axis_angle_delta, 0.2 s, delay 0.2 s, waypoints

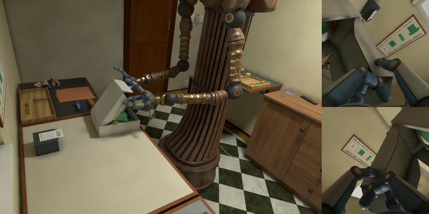R 715 -81 976, 97 22 -3, -22 97 0, 0, tips 0 -4 175, -26 0 114, 0 13 180, -140 0 161. L 723 136 975, 96 -29 -4, 29 96 0, 0, tips 0 11 180, -26 0 113, 1 -9 179, -139 0 161. Base. Camera 1174 1208 1568, -49 -74 -47, -86 51 9

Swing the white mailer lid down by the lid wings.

right position: -1.2 0.1 -1.7; rotation: -0.26 0.04 -0.96 1.4; gripper: 0.1; thumb: 0.0 0.9 -0.5; index: 0.1 0.0 0.0; middle: 0.2 -1.4 -0.8; ring: 0.0 0.0 0.0
left position: -1.3 -0.1 -1.6; rotation: 0.22 0.46 -0.86 0.4; gripper: 0.0; thumb: 0.0 -0.5 -0.4; index: 0.0 0.0 0.0; middle: 0.1 1.0 -0.6; ring: -0.1 0.0 -0.1
base: 0.0 -0.1 0.0
